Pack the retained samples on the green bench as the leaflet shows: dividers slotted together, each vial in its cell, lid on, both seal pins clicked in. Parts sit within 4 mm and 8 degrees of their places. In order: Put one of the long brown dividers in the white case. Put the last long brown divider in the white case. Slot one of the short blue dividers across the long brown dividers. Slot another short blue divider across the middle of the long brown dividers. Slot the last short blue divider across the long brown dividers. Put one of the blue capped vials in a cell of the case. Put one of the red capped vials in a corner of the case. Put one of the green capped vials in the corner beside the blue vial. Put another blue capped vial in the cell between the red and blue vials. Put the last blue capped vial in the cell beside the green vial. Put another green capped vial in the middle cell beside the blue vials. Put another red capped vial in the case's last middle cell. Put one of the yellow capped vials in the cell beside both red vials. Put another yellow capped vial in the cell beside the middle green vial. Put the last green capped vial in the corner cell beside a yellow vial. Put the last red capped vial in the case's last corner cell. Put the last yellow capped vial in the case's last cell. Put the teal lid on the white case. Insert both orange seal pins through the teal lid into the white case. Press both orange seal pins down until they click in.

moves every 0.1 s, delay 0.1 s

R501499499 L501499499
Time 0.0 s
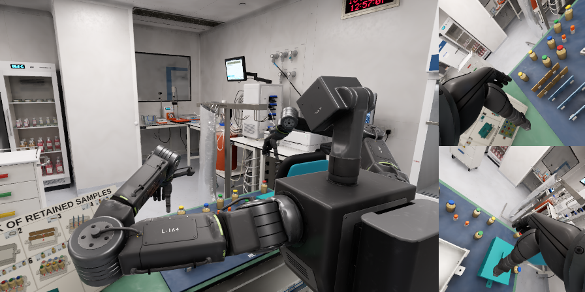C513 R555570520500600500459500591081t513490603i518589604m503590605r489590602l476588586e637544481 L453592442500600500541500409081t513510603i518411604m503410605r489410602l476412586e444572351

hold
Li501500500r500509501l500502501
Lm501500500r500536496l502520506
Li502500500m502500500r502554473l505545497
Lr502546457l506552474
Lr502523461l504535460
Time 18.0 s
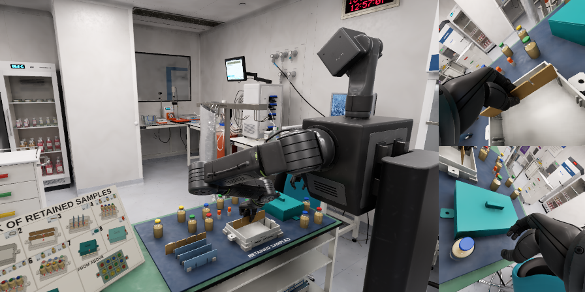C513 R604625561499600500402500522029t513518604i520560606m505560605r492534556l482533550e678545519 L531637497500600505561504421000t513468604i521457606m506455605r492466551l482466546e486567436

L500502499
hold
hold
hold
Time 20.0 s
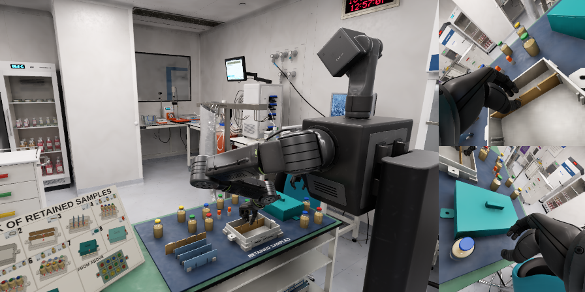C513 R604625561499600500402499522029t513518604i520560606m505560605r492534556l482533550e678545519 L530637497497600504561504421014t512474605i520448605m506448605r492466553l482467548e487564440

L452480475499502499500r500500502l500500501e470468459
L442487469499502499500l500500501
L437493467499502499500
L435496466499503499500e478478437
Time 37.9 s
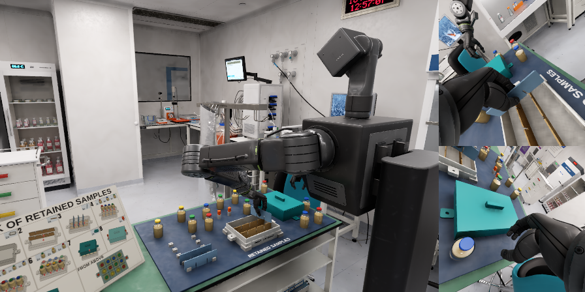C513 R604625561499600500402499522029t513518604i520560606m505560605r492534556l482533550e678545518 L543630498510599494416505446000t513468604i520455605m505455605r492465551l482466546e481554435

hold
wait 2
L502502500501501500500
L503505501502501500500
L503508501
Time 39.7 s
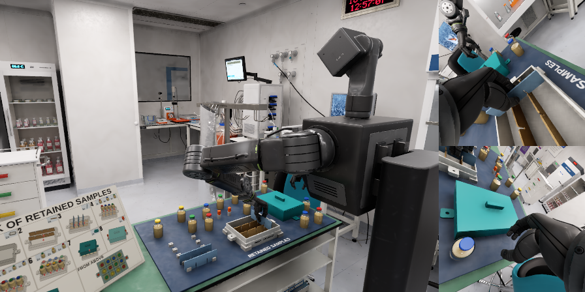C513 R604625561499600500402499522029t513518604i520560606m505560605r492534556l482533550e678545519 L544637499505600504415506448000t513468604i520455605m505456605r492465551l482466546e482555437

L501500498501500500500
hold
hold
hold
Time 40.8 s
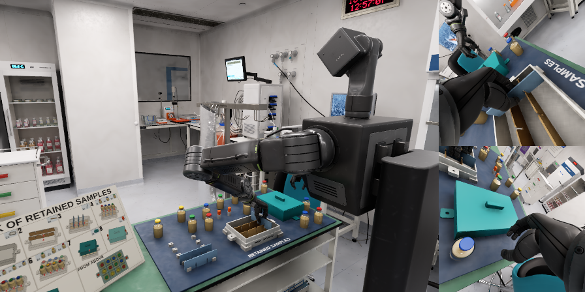C513 R604625561499600500402499522029t513518604i520560606m505560605r492534556l482533550e678545519 L544639498505600504415506447000t513468604i520456605m505455605r492465551l482466546e482556437

L500514498
L500514498
L499511498t500498500i500501500
L500508498t500499500m500501500
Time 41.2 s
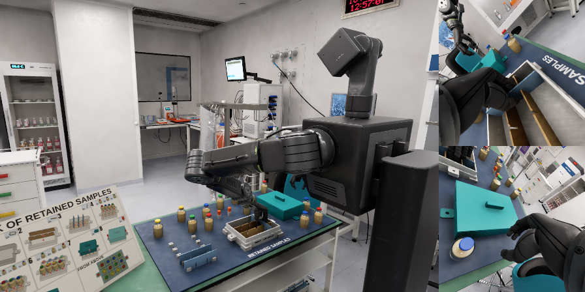C513 R604625561499600500402499522029t513518604i520560606m505560605r492534556l482533550e678545519 L544643499505600504416506447000t513468604i520456605m505456605r492465551l482466546e483559437

L500505498t500501500i500499500m500499500
L500503499m500498500
L500500499t500502500i500497500m500497500
L500491499t500503500i500497500m500497500
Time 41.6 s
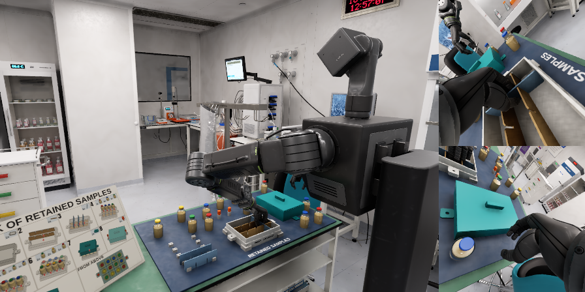C513 R604625561499600500402499522029t513518604i520560606m505560605r492534556l482533550e678545519 L544645498505600504416506447002t513469604i520455605m505455605r492465551l482466546e484561437

L500480498t500504500i500495500m500495500
L499469497500498500500i500494500m500495500r500500502l500500501e492475500
L496464495500495500500l501501502e490469498
L487466489500489500500e486466489
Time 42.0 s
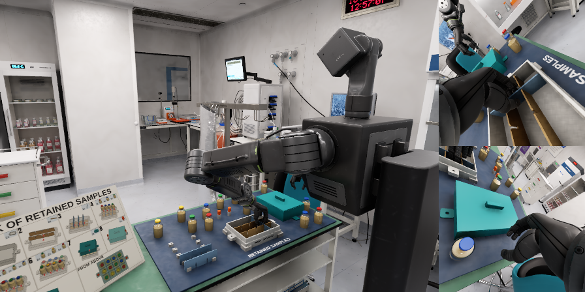C513 R604625561499600500402499522029t513518604i520560606m505560605r492534556l482533550e678545519 L544641498505600504416506447010t512472604i520450605m505450605r492465552l482466547e483558437

L479473482499483500500m500499500r500500502l501501502
L471481475499478499500t500501501
L467487471499476499500
L465492469499474499500r500501501l500500501
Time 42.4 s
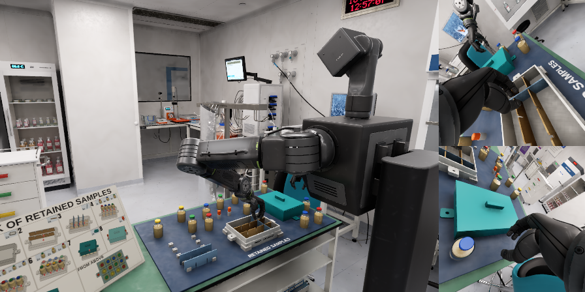C513 R604625561499600500402499522029t513518604i520560606m505560605r492534556l482533550e678545519 L538632495504600505424506435013t513473604i520447605m505448605r492466554l482467549e478549431

L463495469499474500500
L462497470499474500500
L462498470499474501500
L462499470499474501500
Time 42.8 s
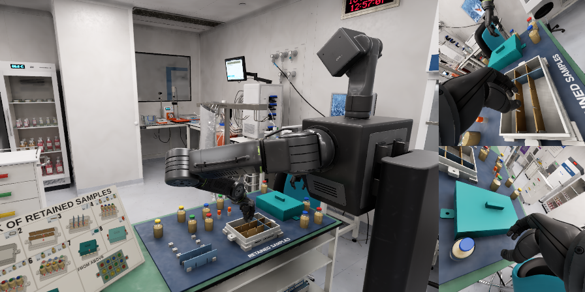C513 R603625561499600500402499522029t513518604i520560606m505560605r492534556l482533550e678545519 L527630486504600504445506417014t512474605i520447605m505448605r492466555l482467550e472553412

L463500469498474501500
L463500469499474500500
L462500469499474500500
L462500470499474500500
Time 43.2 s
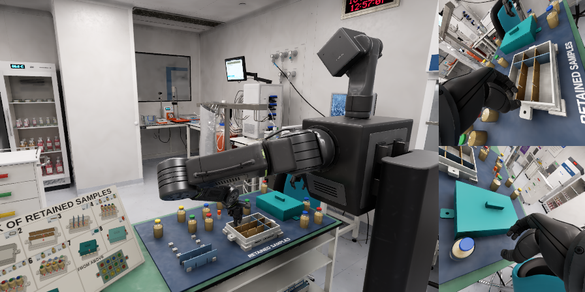C513 R603625561499600500402499522029t513518604i520560606m505560605r492534556l482533550e678545519 L515630478502600503470504405014t512474605i520447605m505448605r492467555l482467550e471555396

L462500470499475500500
L463500470499475500500
L463500470499475501500
L463499470498474501500
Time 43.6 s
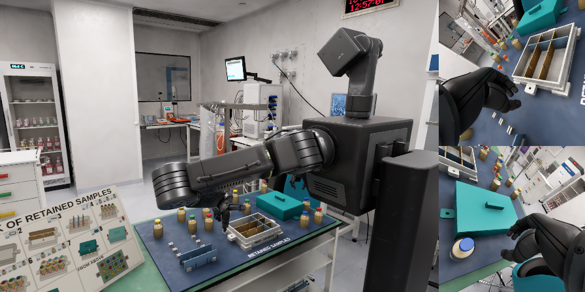C513 R603625561499600500402499522029t513518604i520560606m505560605r492534556l482533550e678545519 L503630469502600503496503400014t512474605i520447605m505448605r492467555l482467550e473554383

L463500470498474501500
L463501469498474500500
L463502470499474500500
L464504471499475501500
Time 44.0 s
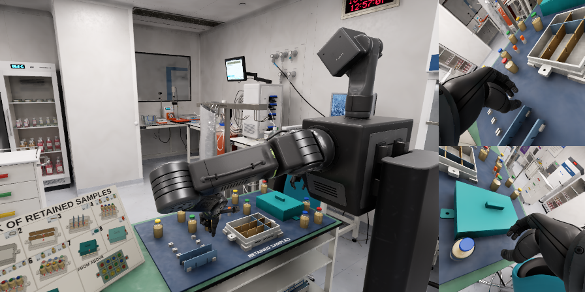C513 R603625561499600500402500522029t513518604i520560606m505560605r492534556l482533550e678545519 L491630461501600501524501403014t512474605i520447605m505448605r492467555l482467550e474551374

L466506473499477501500
L474507478499481501500
L482508484499486500500
hold
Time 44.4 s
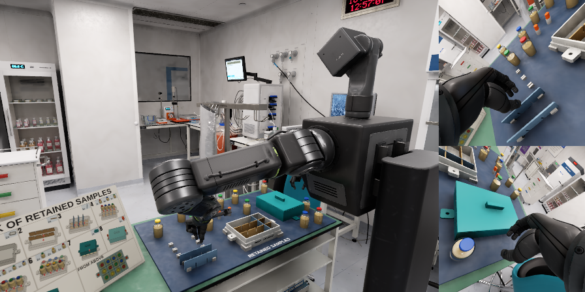C513 R603625561500600500402500522029t513518604i520560606m505560605r492534556l482533550e678545519 L480632453500600500547500412014t512474605i520447605m505448605r492467555l482467550e476548369

hold
L499501498500498501500
hold
hold
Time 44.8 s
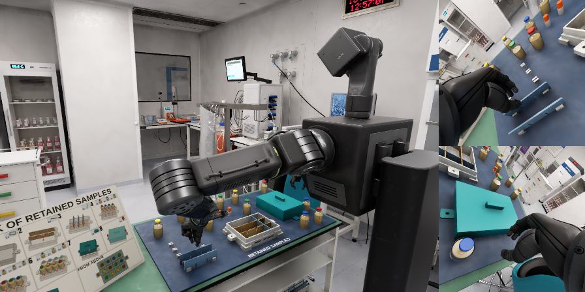C513 R603625561500600500402500522029t513518604i520560606m505560605r492534556l482533550e678545519 L477633451500600500554500416014t512474605i520447605m505448605r492467555l482467550e476548369

L501499499500500500500
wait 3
L500500500
hold
L500504500
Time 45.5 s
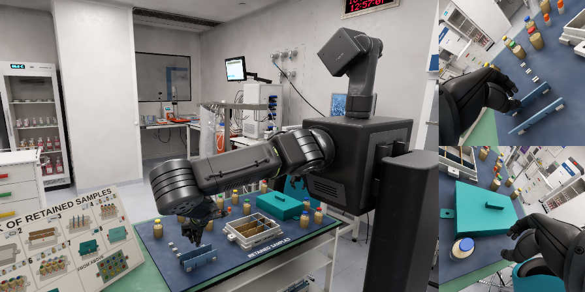C513 R603625561500600500402500522029t513518604i520560606m505560605r492534556l482533550e678545519 L477633451500600500554500416014t512474605i520447605m505448605r492467555l482467550e476548369

L501510500
L501518500
L501524500e496510513
L501527499
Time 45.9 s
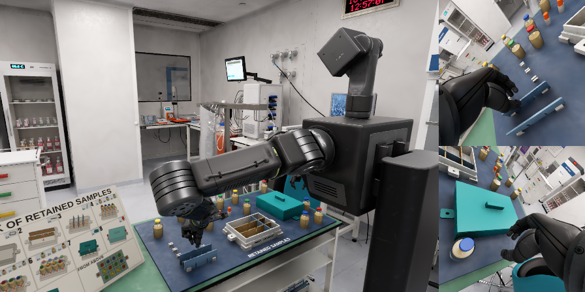C513 R603625561500600500402500522029t513518604i520560606m505560605r492534556l482533550e678545519 L477636451500600500554500416014t512474605i520447605m505448605r492467555l482467550e476550370

L501526499
L501521499t500494500i500505500m500505500
L501514499
L501508499t500494500i500505500m500505500
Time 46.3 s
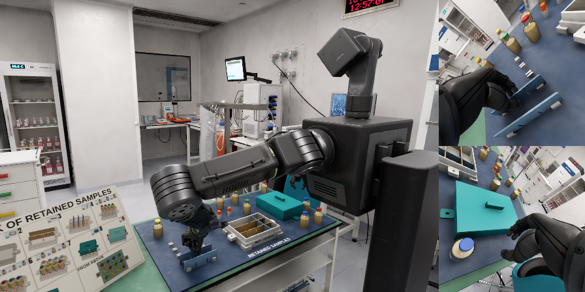C513 R603625561500600500402500522029t513518604i520560606m505560605r492534556l482533550e678545519 L477644451500600500554500416013t512473605i520448605m505448605r492467555l482467550e475553374

Lt500494500i500506500m500505500
Lt500494500i500506500m500505500
Li500506500m500505500
Lt501494498i499502499m500501499
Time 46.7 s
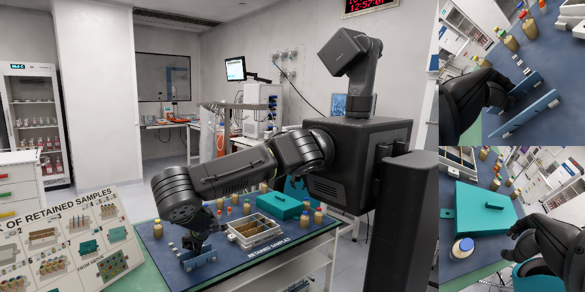C513 R603625561500600500402500522029t513518604i520560606m505560605r492534556l482533550e678545519 L477646451500600500554500416000t512467605i520454606m506454606r492467555l482467550e475554375

Lt501493497i499501498r500500498l500500498
L500496499
L501487499500501500500t501494498m499502499r500500497
L502477500501505500500l500499498
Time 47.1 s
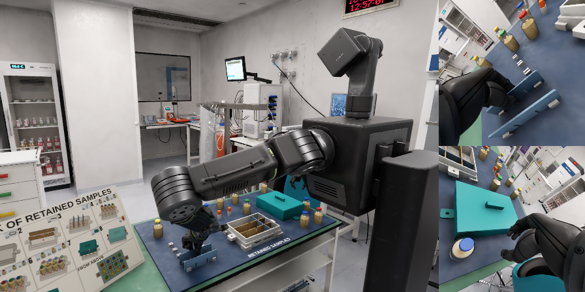C513 R603625561500600500402500522029t513518604i520560606m505560605r492534556l482533550e678545519 L477646451500600500554500416000t513466605i520454606m506454605r492467554l482467549e475554375

L504468502501512499500
L508465505501518498500
L514464510501522498500t500496498i499503499r500499499
L520467515501524498500
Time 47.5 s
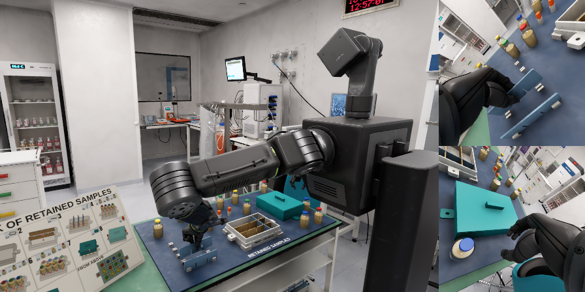C513 R603625561500600500402500522029t513518604i520560606m505560605r492534556l482533550e678545519 L478638452501600500546500411000t513466605i520454605m505454606r492467552l482466547e475550371

L526472520501525498500
L530478523500526498500
L533484525501526497500
L534489526501526497500
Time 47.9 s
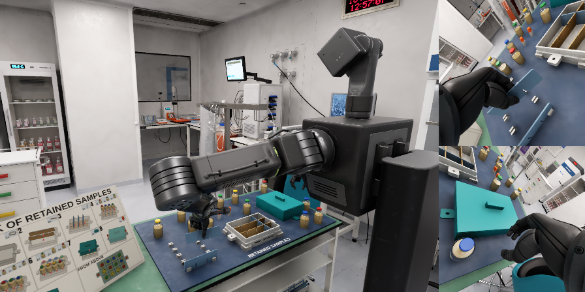C513 R603625561500600500402500522029t513518604i520560606m505560605r492534556l482533550e678545519 L485629457503600500522500402000t512466604i519454605m505454605r492466551l482466547e475547371

L535493526501526497500
L535495527501526498500
L535497527501526498500e490504536
L535498527501525498500e491505539
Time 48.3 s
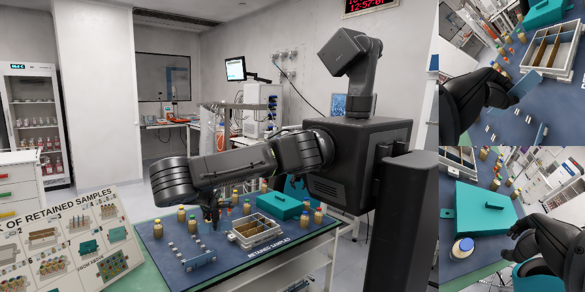C513 R603625561500600500402500522029t513518604i520560606m505560605r492534556l482533550e678545519 L496626465505600499494500400000t512466604i519454605m505454605r492466551l482466547e473549378

L536499527501525498500e491502541
L536499526501525498500e493503542
L536499526501526498500e495504544
L535499527501526498500
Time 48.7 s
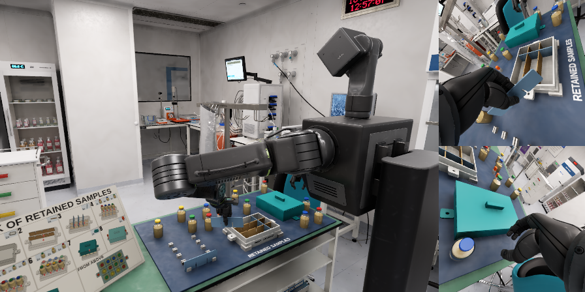C513 R603625561500600500402500522029t513518604i520560606m505560605r492534556l482533550e678545519 L507626473507600499468501405000t512466604i519454605m505454605r492466551l482466547e471550390

L536500527500526497500
L536500527501525497500
L536501527501525497500
L535502527501525498500
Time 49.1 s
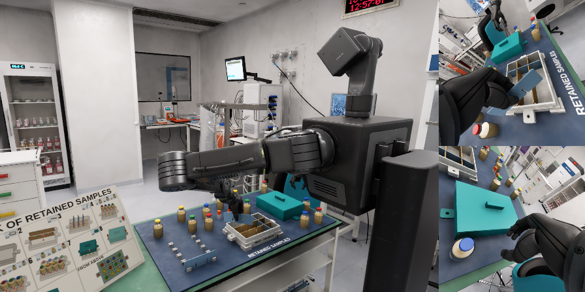C513 R603625561500600500402500522029t513518604i520560606m505560605r492534556l482533550e678545519 L518626481509600496443502418000t512466604i519454605m505454605r492466551l482466547e471552404

L535504526501526498500
L532507523501524498500
L526510518501520498500
L518510512501514498500
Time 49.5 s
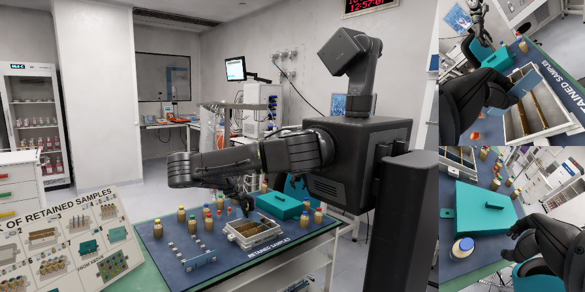C513 R604625561500600500402500522029t513518604i520560606m505560605r492534556l482533550e678545519 L529627489509599494423504436000t512466604i519454605m505454605r492466551l482466547e474556418

hold
L504504502
hold
hold
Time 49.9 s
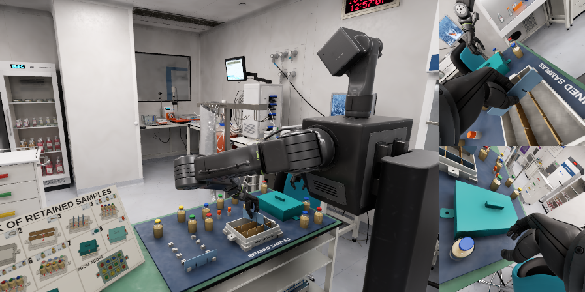C513 R604625561499600500402499522029t513518604i520560606m505560605r492534556l482533550e678545519 L534630492510599494416505446000t512466604i519454605m505454605r492466551l482466547e477559423

hold
hold
L500502498505501502500
L500505498509501504500t500496499i500502500m500503498e498499496
L501508498509501504500
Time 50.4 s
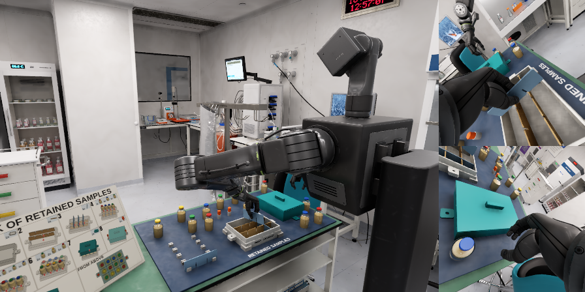C513 R604625561499600500402500522029t513518604i520560606m505560605r492534556l482533550e678545519 L534630492510599495416506446000t512466604i519454605m505454605r492466551l482466547e477560423

L501510498
L500510498
L500510498
L499508499
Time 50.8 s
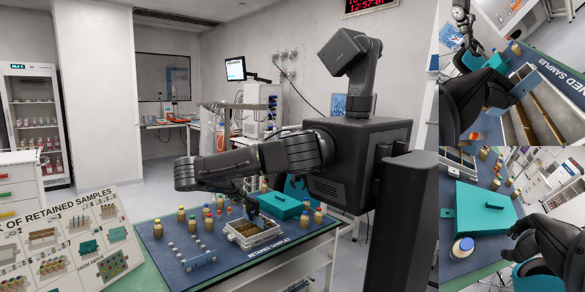C513 R604625561499600500402499522029t513518604i520560606m505560605r492534556l482533550e678545518 L534633492507600502415507447000t512467605i520454606m505455605r492466551l482466547e477560422

L499506500502500501500
L500505499504500503500
L501505498506500505500
L502506497507500505500
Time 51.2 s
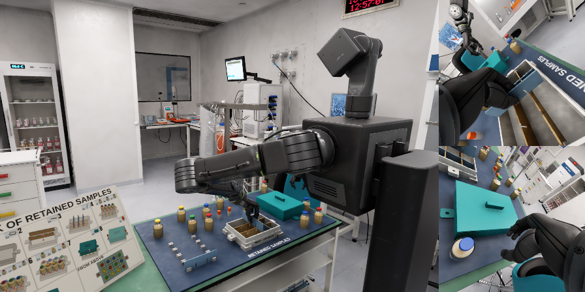C513 R604625561499600500402500522029t513518604i520560606m505560605r492534556l482533550e678545519 L533636493506600504415507447000t512467605i520454606m505455604r492466551l482466547e477562422

L502506497506500504500
L501505497
L501503497
hold
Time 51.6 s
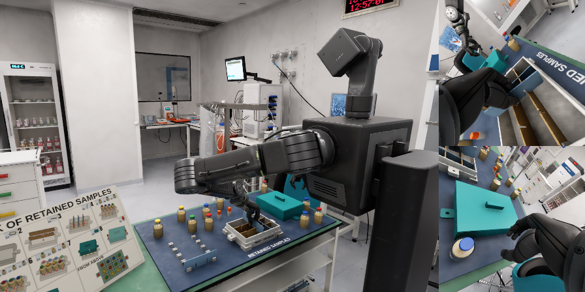C513 R604625561499600500402499522029t513518604i520560606m505560605r492534556l482533550e678545519 L534637493502599510415507448000t512467605i520454606m505455604r492466551l482466547e477562422

Lm500501500
hold
hold
L500494499
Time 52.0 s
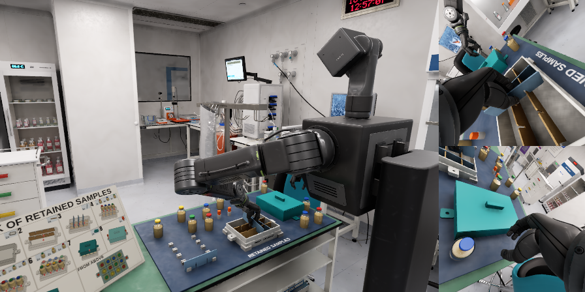C513 R604625561499600500402500522029t513518604i520560606m505560605r492534556l482533550e678545519 L534638492502599511415507448000t512467605i520454606m505455605r492466551l482466547e477562422

L500488499
L500483499
L500482498
L500486499496501498500
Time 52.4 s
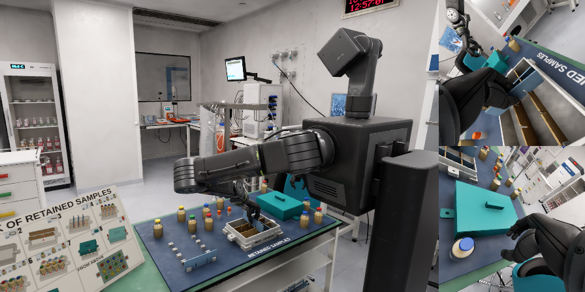C513 R604625561499600500402500522029t513518604i520560606m505560605r492534556l482533550e678545519 L534635492502599511415507448000t512467605i520454606m505454605r492466551l482466547e476561421

L499491500492501496500e501494509
L500495501489502495500
L499496502487502494500
L500497502486502494500
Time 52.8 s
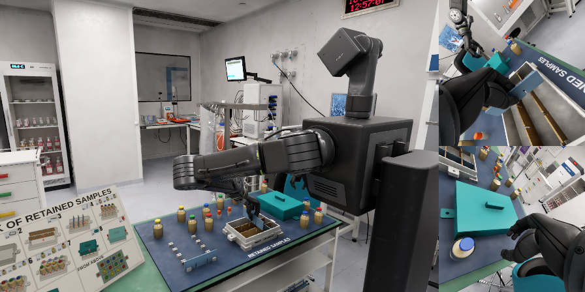C513 R604625561499600500402500522029t513518604i520560606m505560605r492534556l482533550e678545519 L534632492504600504415506448000t512467605i520454606m505454605r492466551l482466547e476559423

L500497501486502493500
L500497501486502493500
L500497501487502493500
L500497500490501495500
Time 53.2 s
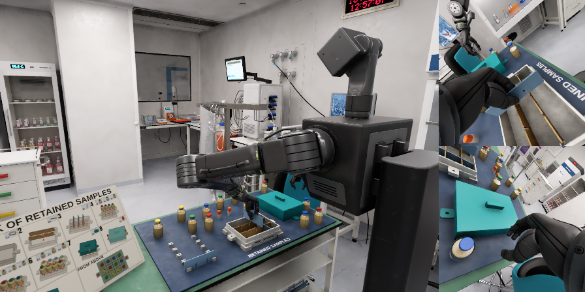C513 R604625561499600500402500522029t513518604i520560606m505560605r492534556l482533550e678545519 L534631493510599489414503450000t512467605i520454606m505454605r492466551l482466547e478560427

hold
hold
hold
hold
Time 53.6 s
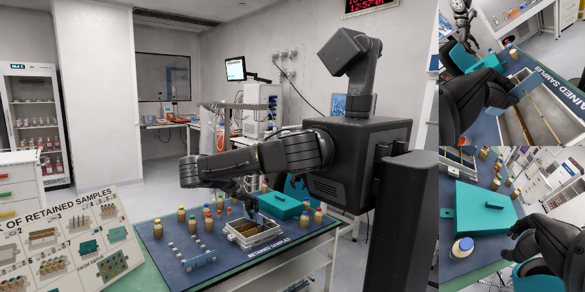C513 R604625561499600500402499522029t513518604i520560606m505560605r492534556l482533550e678545519 L534631493514597480413502450000t512467605i520454606m505454605r492466551l482466547e480561429

L500501498503499501500
L500502497506498502500
L499503497508497502500
L499503496509497502500
